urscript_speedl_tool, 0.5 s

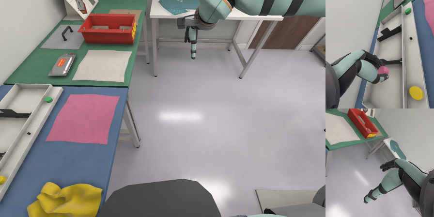R 98 283 456, 0 100 0, -10 0 99, 81, tips 13 -10 103, 18 89 104, 3 89 105. L -609 474 116, -4 100 -4, 65 0 -76, 20, tips 13 -23 104, 20 -55 105, 6 -56 105. Base. Camera 577, 1 82 57, 100 -1 0

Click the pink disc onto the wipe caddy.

speedl(in_tool([0.000, 0.000, 0.000, 0.00, 0.00, 0.00]), a=5) # right
rq_move(0) # right
set_thumb([0.000, 0.000, 0.000]) # right
set_index([0.000, 0.000, 0.000]) # right
set_middle([0.000, 0.000, 0.000]) # right
speedl(in_tool([0.192, -0.109, 0.004, 0.04, 0.00, 0.76]), a=5) # left
rq_move(239) # left
set_thumb([0.000, 0.000, 0.000]) # left
set_index([0.000, 0.000, 0.000]) # left
set_middle([0.000, 0.000, 0.000]) # left
set_base([0.000, 0.000, 0.000])
